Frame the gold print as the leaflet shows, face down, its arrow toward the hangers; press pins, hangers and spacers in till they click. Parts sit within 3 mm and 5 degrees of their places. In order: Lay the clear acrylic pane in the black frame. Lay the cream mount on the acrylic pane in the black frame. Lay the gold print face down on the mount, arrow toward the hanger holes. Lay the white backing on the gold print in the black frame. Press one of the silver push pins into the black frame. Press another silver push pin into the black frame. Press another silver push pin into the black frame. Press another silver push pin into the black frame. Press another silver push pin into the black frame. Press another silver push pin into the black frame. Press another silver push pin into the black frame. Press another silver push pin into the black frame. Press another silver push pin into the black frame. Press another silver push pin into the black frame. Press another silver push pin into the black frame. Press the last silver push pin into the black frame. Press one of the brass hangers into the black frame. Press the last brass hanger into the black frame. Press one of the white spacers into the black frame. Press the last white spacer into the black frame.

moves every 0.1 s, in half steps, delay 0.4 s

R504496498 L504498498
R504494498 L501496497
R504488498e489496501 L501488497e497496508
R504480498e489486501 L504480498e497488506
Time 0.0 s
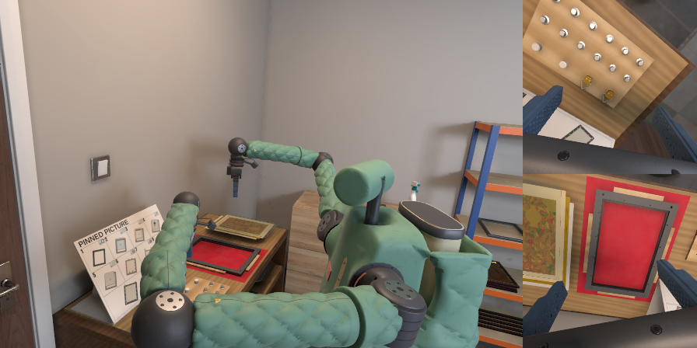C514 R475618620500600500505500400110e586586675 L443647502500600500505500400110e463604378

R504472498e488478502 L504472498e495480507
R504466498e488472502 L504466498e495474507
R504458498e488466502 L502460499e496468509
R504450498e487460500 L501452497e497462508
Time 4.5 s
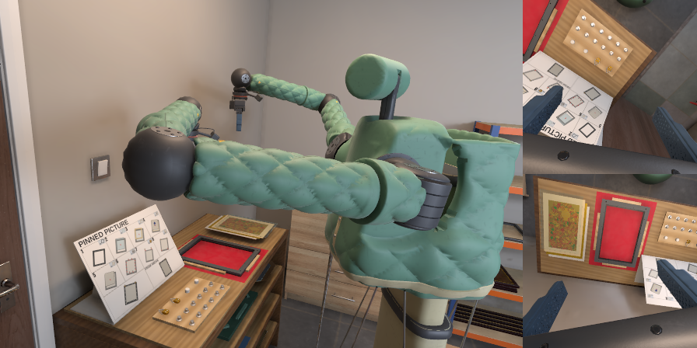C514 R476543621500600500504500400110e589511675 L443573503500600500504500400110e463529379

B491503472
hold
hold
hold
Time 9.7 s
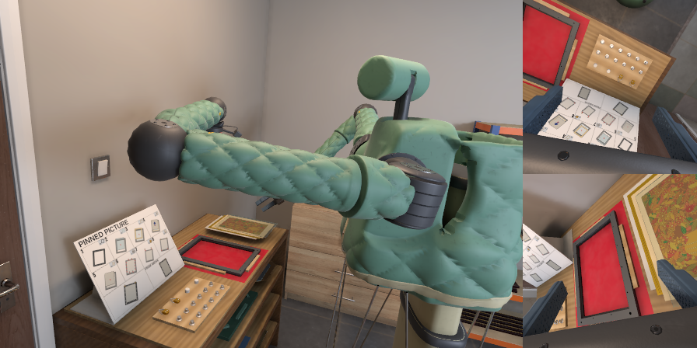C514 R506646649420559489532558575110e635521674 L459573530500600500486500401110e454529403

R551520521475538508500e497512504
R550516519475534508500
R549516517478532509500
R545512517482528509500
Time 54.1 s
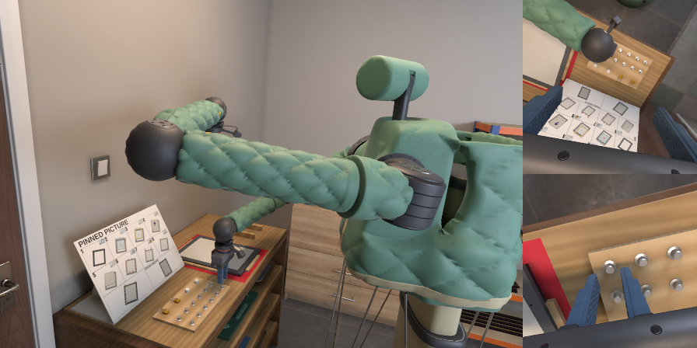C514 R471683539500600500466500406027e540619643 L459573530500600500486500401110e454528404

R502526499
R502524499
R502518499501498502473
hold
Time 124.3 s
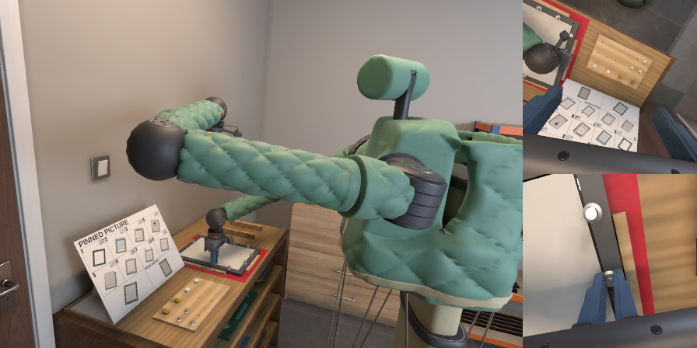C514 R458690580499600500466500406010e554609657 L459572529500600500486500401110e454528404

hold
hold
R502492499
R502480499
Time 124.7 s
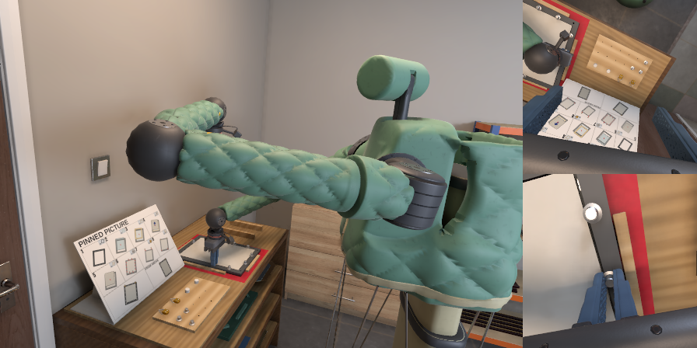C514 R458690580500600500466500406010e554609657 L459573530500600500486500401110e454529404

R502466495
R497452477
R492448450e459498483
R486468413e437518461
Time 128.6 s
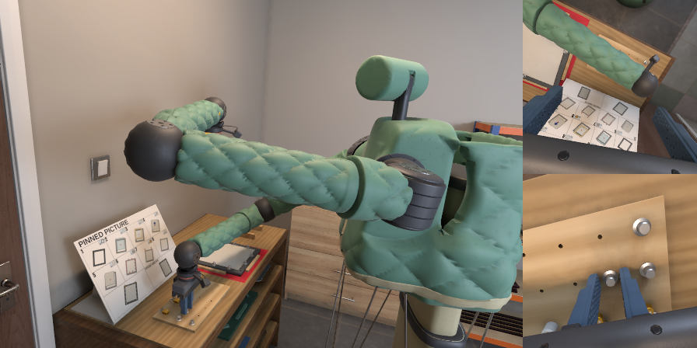C514 R445691501500600500466500406013e513631606 L459573529500600500486500401110e454528405

R502450512
R501442529
R498460566
R497484603
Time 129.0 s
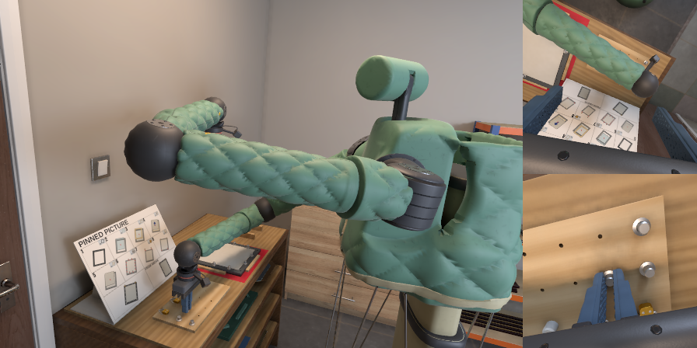C514 R445690501500600500466500406010e513630607 L459573529500600500486500401110e454528405

R496498619e541474575
R496502623e542470573
R495500624
R496500622
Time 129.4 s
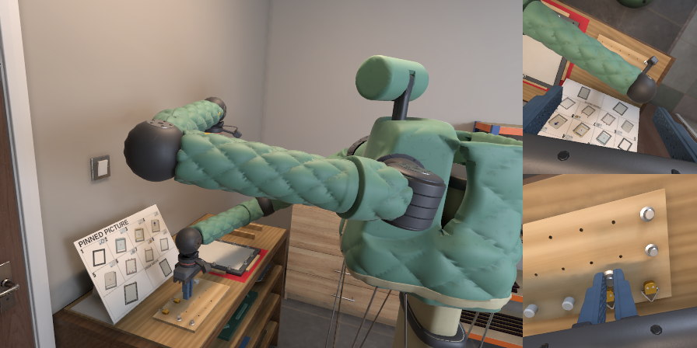C514 R444680509500600500466500406010e514625614 L459573529500600500486500401110e454528405

R495500620
R496500622e544470554
R496500622e542468550
R496500622e539470545
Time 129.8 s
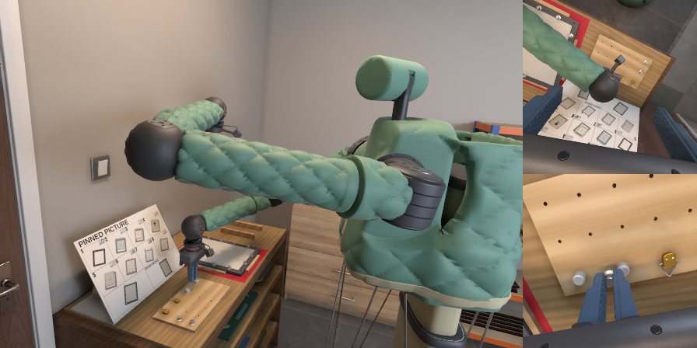C514 R443680536500600500466500406010e525619632 L459573530500600500486500401110e454528404

R497500607
R497500589
R498498562
R501498536
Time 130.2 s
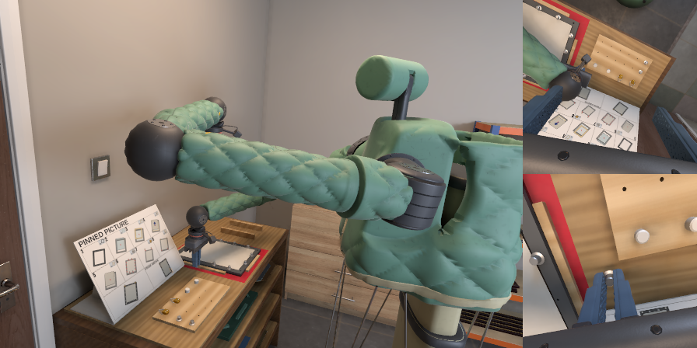C514 R441681564500600500466500406010e537612646 L459572529500600500486500401110e454528404

R501498515
R500496504
hold
hold
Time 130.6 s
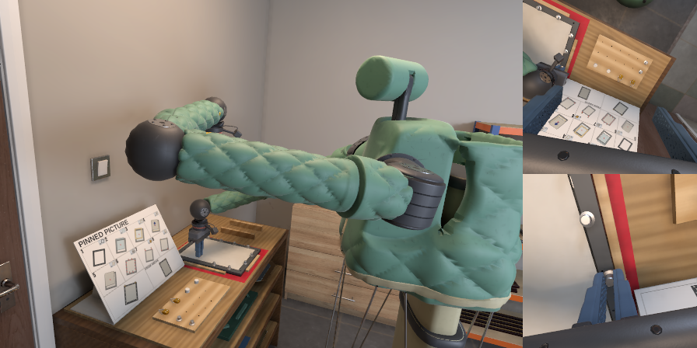C514 R440682584500600500466500406010e544607653 L459573530500600500486500401110e454528404

hold
hold
hold
R502496495
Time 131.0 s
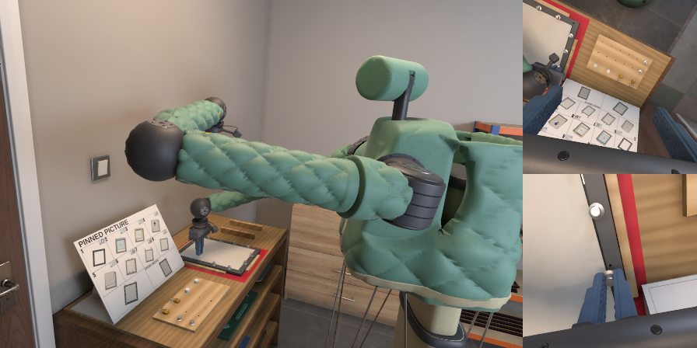C514 R440682586500600500466500406010e545606654 L459573529500600500486500401110e454528404

hold
R503496496
hold
hold
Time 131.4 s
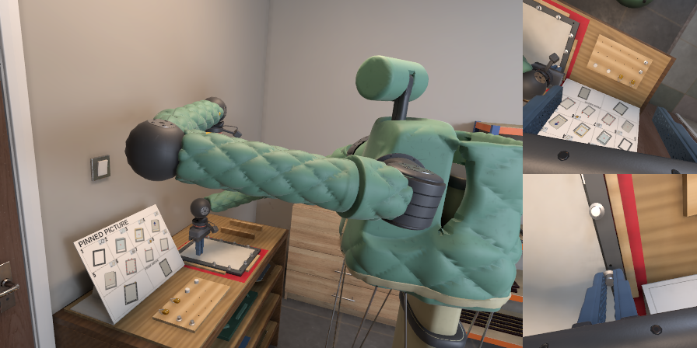C514 R440682586500600500466500406010e545606654 L459573530500600500486500401110e454528404

R502506499
R502518499
R503524496
R503524496
R502522499
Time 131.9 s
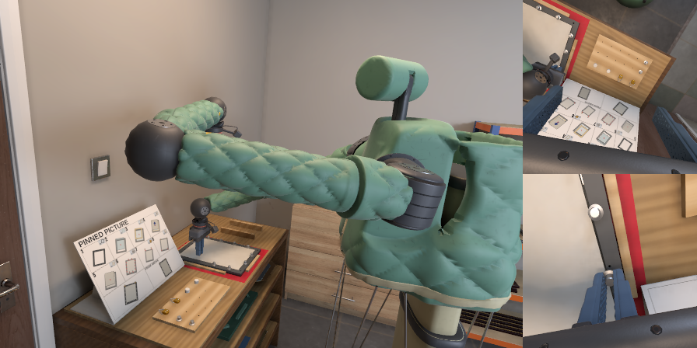C514 R440682586500600500466500406010e545606654 L459573530500600500486500401110e454528404

R504520498
R505522497
R506526499
R506520499
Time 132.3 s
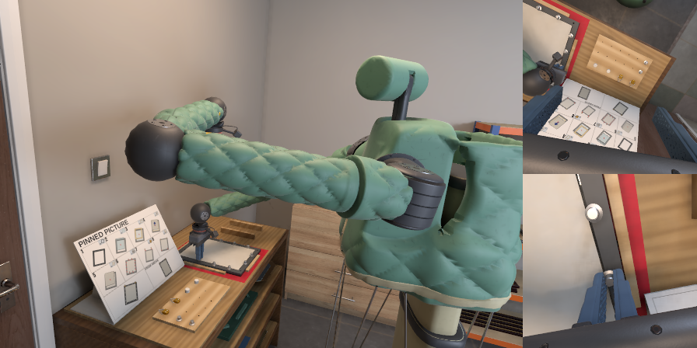C514 R440688586500600500466500406010e545609653 L459573530500600500486500401110e454528404

hold
hold
hold
R504506498
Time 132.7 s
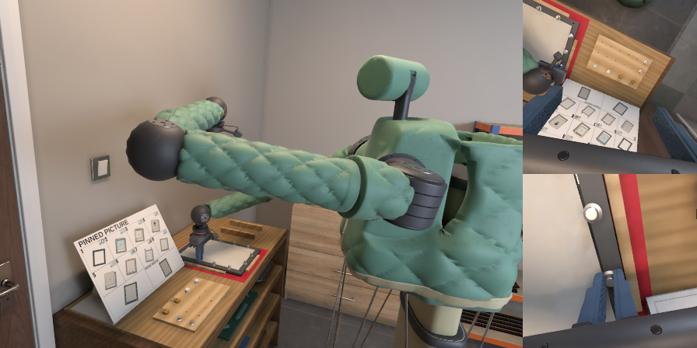C514 R440690586499600500466500406010e546610652 L459572529500600500486500401110e454528404

R504498498499500498515e487498493
R503496496
hold
hold
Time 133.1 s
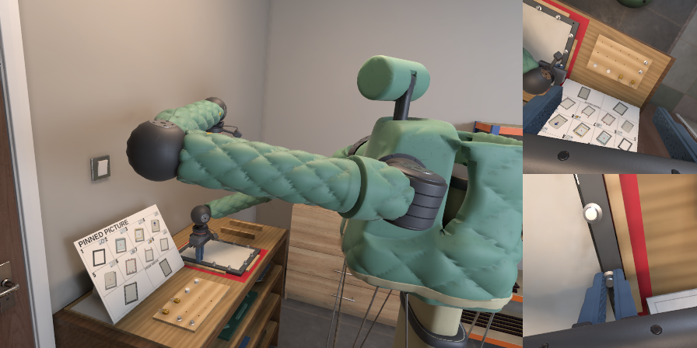C514 R440690586499600500466500406010e546610652 L459573530500600500486500401110e454529404

R504490498
R504480498
R503468496
R502454483500496500500
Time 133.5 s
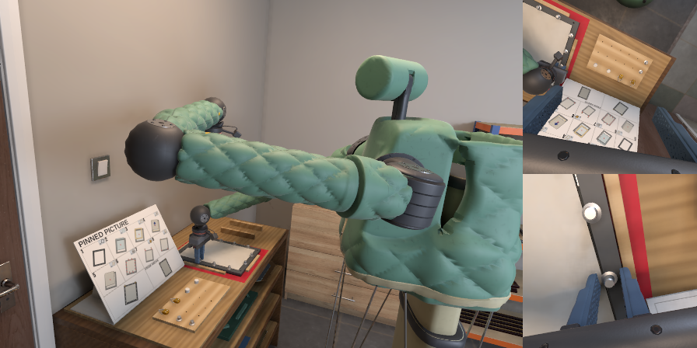C514 R440690586500600499466500406025e545609652 L459573530500600500486500401110e454528404

R503446462500492500500
R508464424502486499500
R513488390502480499500
R516500375500476500500e445528450
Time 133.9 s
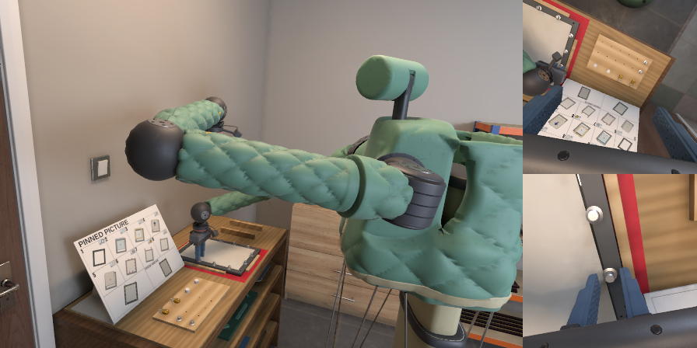C514 R441685585500600499466500406025e546608653 L459572529500600500486500401110e454528404

R517502376500474500500e444526448
R516502375501474502500e443528442
R518504374500476500500e442530436
R518502374500476500500e441530429
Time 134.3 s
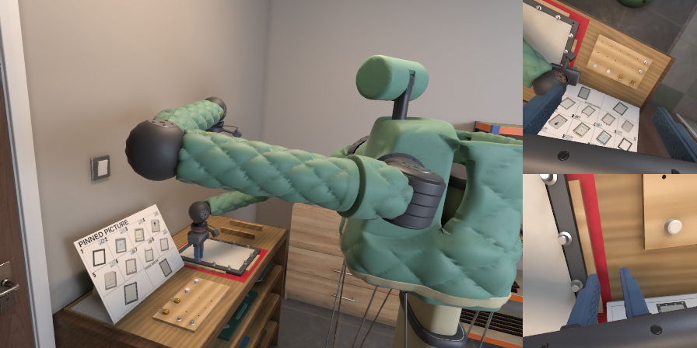C514 R442680567500600500478500402025e539609649 L459573529500600500486500401110e454528404

R517504376500474500503e442530427
R516502375500474500500e442528422
R515502373500476500500e442524418
R516502375500476500500e444522414
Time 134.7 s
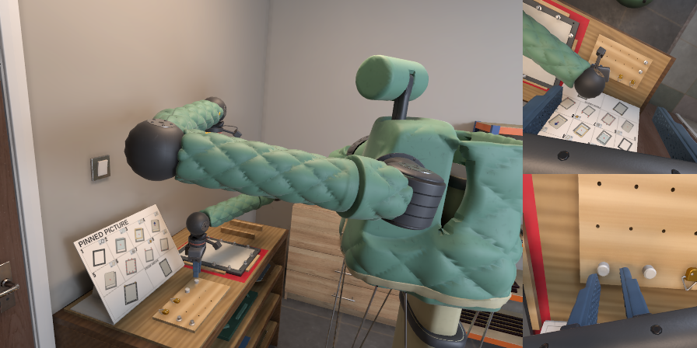C514 R446681540500600500498500400025e528614637 L459573530500600500486500401110e454528404

R516504379500476500500e449520414
R516502388498478501500e453518418
R513500403498480501500e461514425
R510500436500488500500e474510446
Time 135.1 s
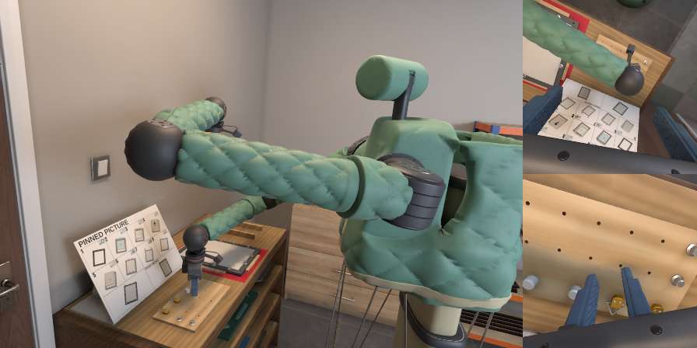C514 R449682512500600500517500401028e516620621 L459572529500600500486500401110e454528404

R508498462500492500500e484504465
R504498482
hold
R502498499
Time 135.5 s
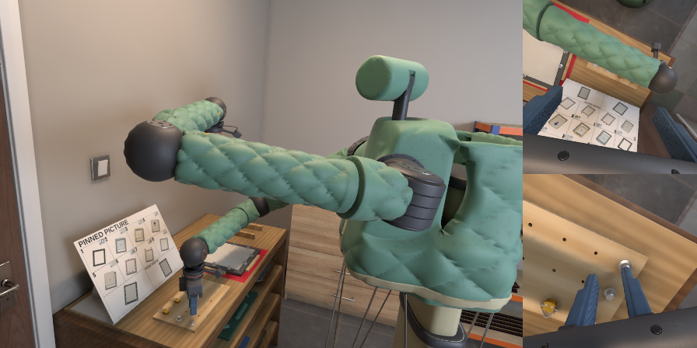C514 R452683489500600500533500405028e506624605 L459572529500600500486500401110e454528405

hold
hold
hold
hold
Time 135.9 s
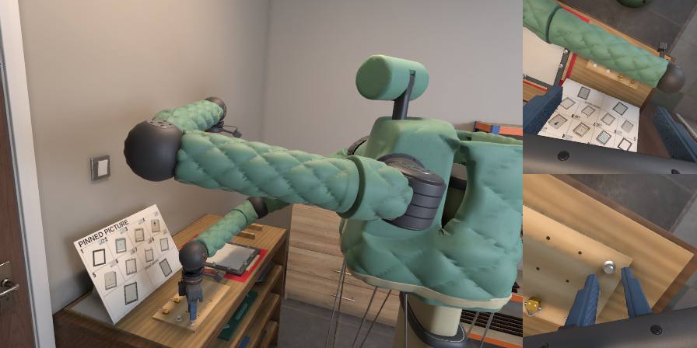C514 R452683486500600500535500406028e504624600 L459573529500600500486500401110e454528405

R503498501
hold
R501498502
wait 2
R504504498
R504514498
R502524499
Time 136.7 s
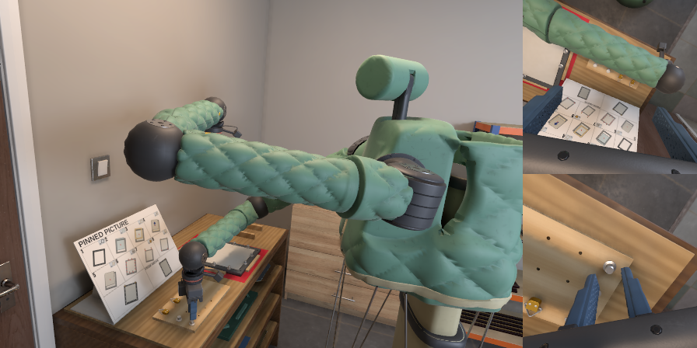C514 R452683486500600500535500406028e505624600 L459573529500600500486500401110e454528404

R503528501
R503522501
R502514499500500500472
R502506499
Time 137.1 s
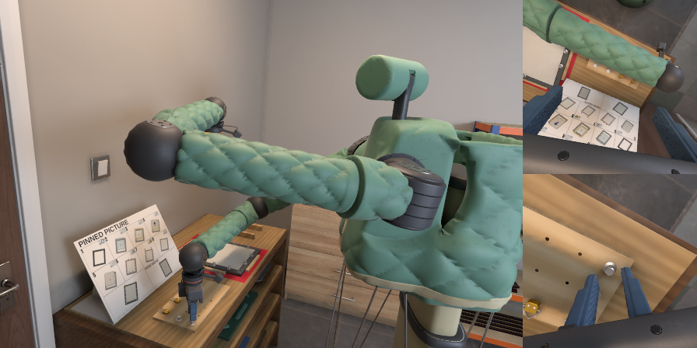C514 R452685486500600500535500406028e505625600 L459573529500600500486500401110e454528404

hold
hold
R502496499
R502484499
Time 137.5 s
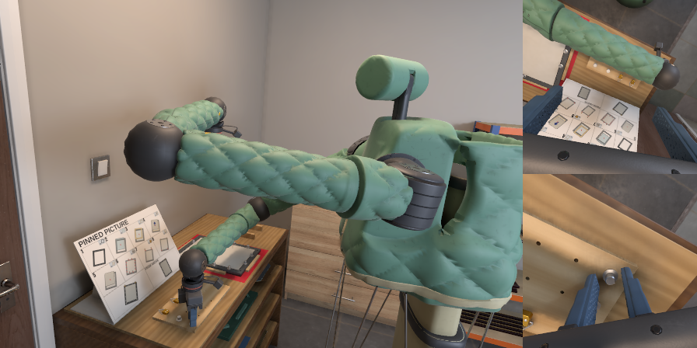C514 R452690486500600500535500406024e506627599 L459573529500600500486500401110e454528404

R501468502
R498450514
R496440531e491470527
R490458568e507468553
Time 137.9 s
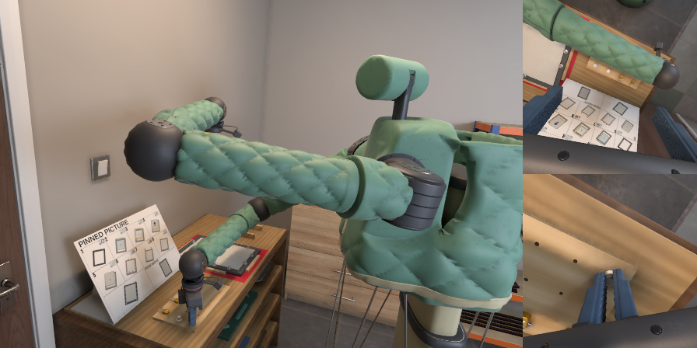C514 R452690486500600500535500406010e506627599 L459573529500600500486500401110e454528405

R484484603e528474571
R479494621e539474579
R479496626e540472578
R479498624e540472572
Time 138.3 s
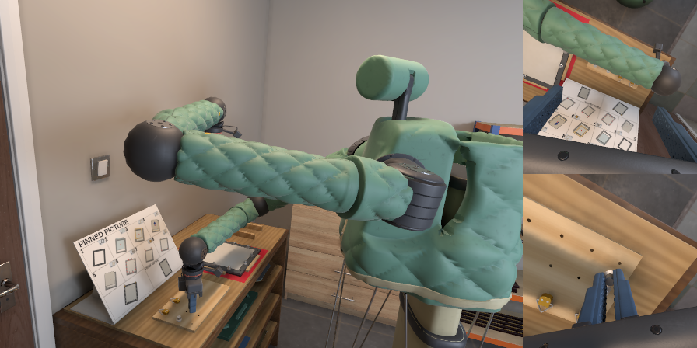C514 R451680491500600500535500406010e505623603 L459573529500600500486500401110e454528405

R479498624
R478498619
R479496621
R479496624
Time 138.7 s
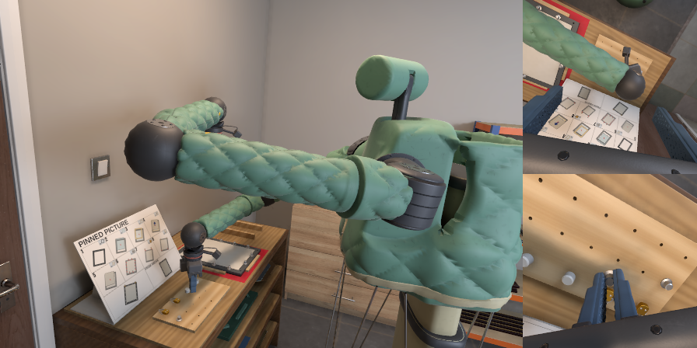C514 R446679518500600500535500406010e513616621 L459573530500600500486500401110e454528404

R478498622e536470547
R479498621e533470542
R478496619e529476534
R473496613e522480525
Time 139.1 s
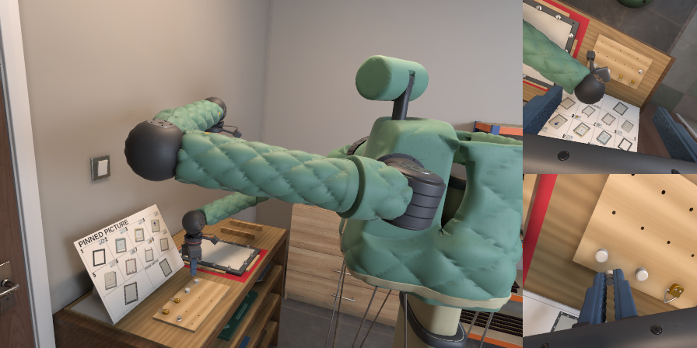C514 R441679546500600500535500406010e524610637 L459573530500600500486500401110e454528404

R466498603e509486513
R456504581e492494497
R449508562
R457504538
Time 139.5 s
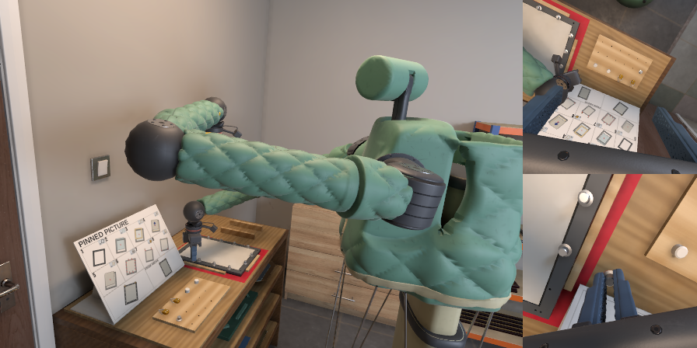C514 R436680573500600500535499406010e534603648 L459573530500600500486500401110e454528404

R474502520
R489500510
R497498504
hold
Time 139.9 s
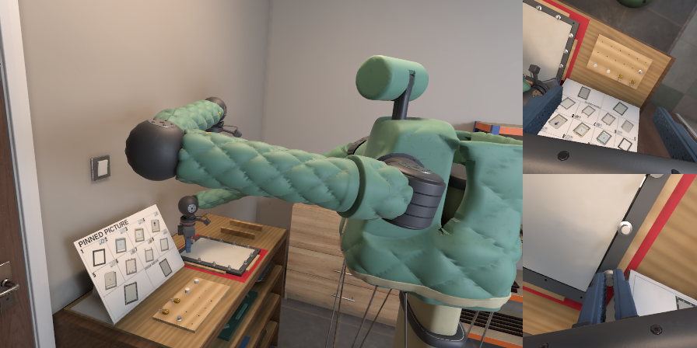C514 R425681590501600499535499406010e535600650 L459573530500600500486500401110e454528404

hold
hold
hold
hold
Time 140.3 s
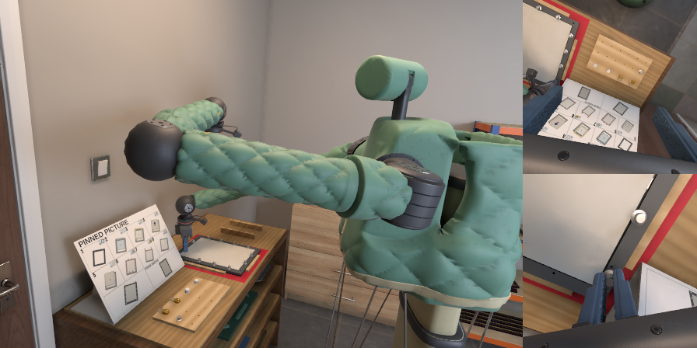C514 R423682593500600500535500406010e533600650 L459573530500600500486500401110e454528404

R502496495
R503494494
hold
hold
hold
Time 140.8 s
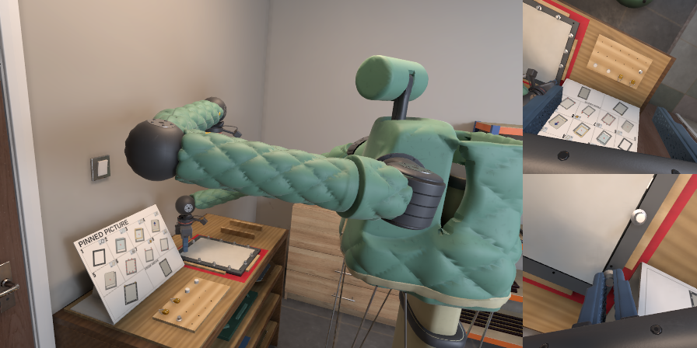C514 R422682593500600500535500406010e533601649 L459573530500600500486500401110e454528404

R501506497
R501518497
R502524499
R502524499
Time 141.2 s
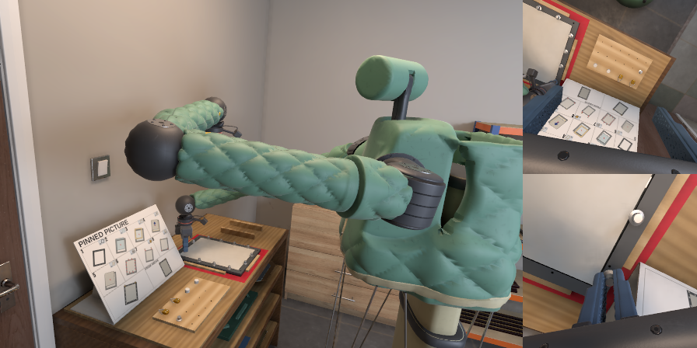C514 R423682592500600500535500406010e533601649 L459573530500600500486500401110e454528404

R504524498
R504520498
R505524497
R505528497
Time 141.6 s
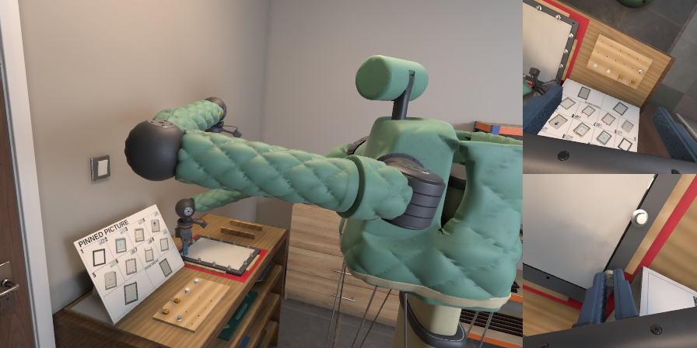C514 R423686592500600500535500406010e533602649 L459573530500600500486500401110e454528404

R505528497
hold
hold
hold
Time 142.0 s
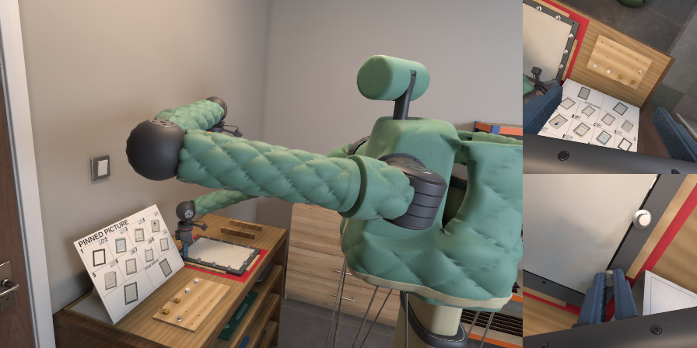C514 R423689592499600500534500406010e533604648 L460572529500600500486500401110e454528404

R504506498
R503498496500500500515
R501496497
hold
R503496496
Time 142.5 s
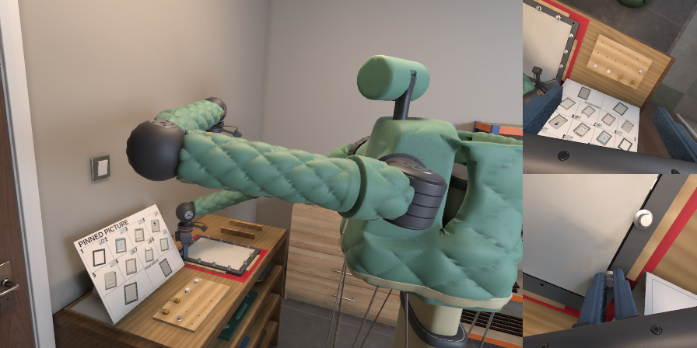C514 R423690592500600500534500406010e533604647 L459573530500600500486500401110e454529404

R505492497
R504480498
R504466495e487488497
R517450485
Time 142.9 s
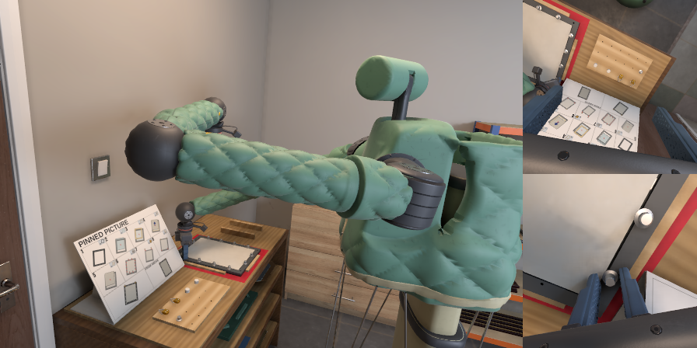C514 R422690592500600500534500406025e533604647 L459573530500600500486500401110e454528404

R532442470
R550462440500504500500
R559484409500510500500
R545500382499518498500
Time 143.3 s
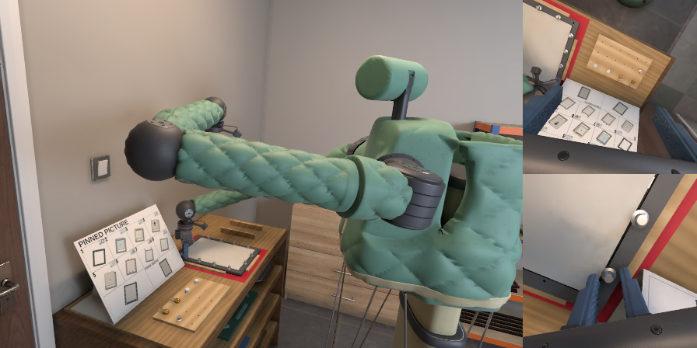C514 R423687592500600500534500406025e533602649 L459572529500600500486500401110e454528404

R522504369499524498500e449536445
R510506367502526499500e440536436
R510504367500528500500e442540431
R511504368500528500500
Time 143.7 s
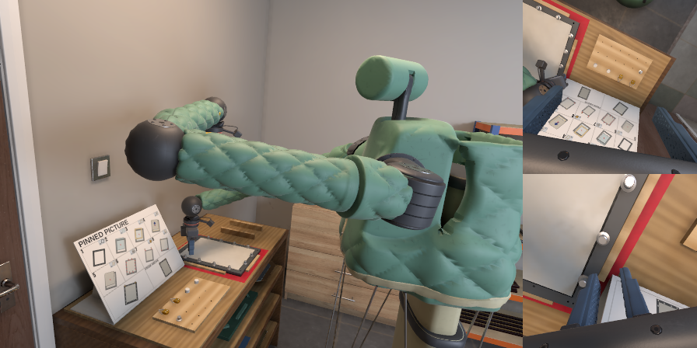C514 R433679580499600500531500405025e536602651 L459572530500600500486500401110e454528404

R512502370500528500500
R513504369500528500500
R512504370500528500503e450542411
R511504364500528500500e449540405
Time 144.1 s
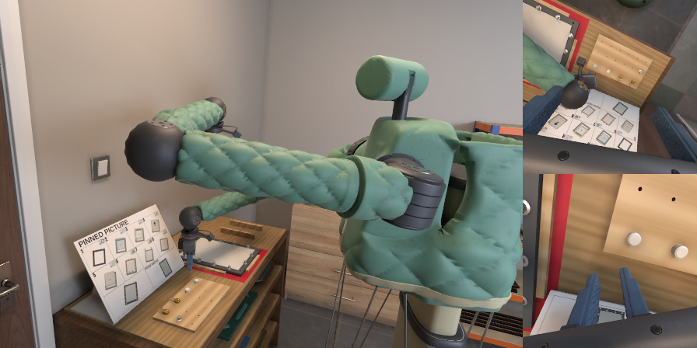C514 R436680551500600500511500401025e525609639 L459573529500600500486500401110e454528404

R509504369500528500500e454540402
R508504381500526500500e463536407
R509502396498522501500e469530415
R506500429499514503500
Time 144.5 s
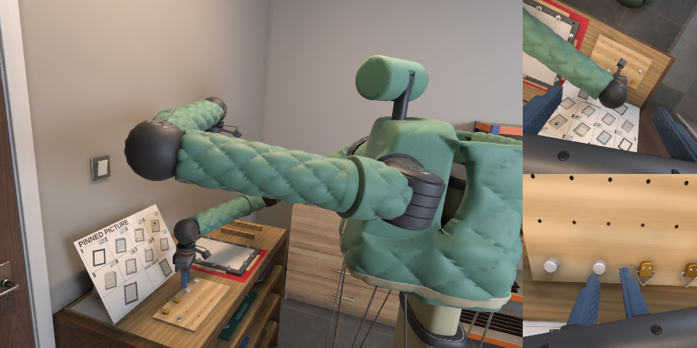C514 R438682522500600500490500401025e515619622 L459572530500600500486500401110e454528404

R506498459500508500500
R503498480500504500500
R503498494
hold
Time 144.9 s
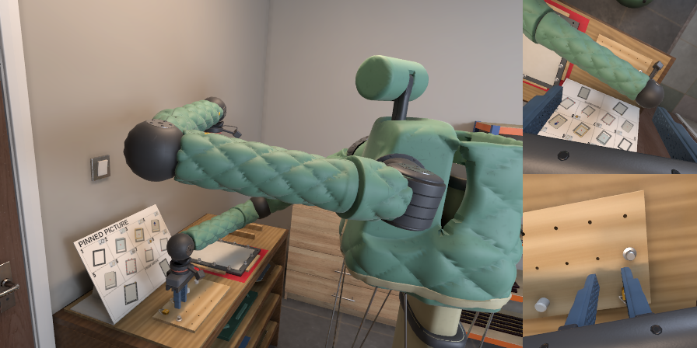C514 R440683496500600500470500405028e507626602 L459572529500600500486500401110e454528405

hold
R502498499
hold
hold
